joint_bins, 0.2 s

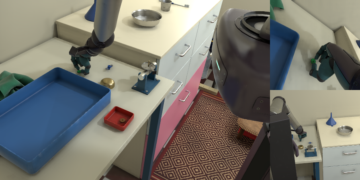R joints 23 92 -21 65 -26 -19 48, 575 -351 781, 4 -3 -100, 82 -57 5, 6, tips 17 31 105, 18 60 107, 7 44 73, -10 40 65, -21 39 59. Torso joints 884. Camera 247 475 1373, 10 -79 -61, -98 -18 7

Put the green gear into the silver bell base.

128 127 128 129 128 128 128 6 128 129 128 129 128 129 128 128 129 128 128 128 128 128 129 128
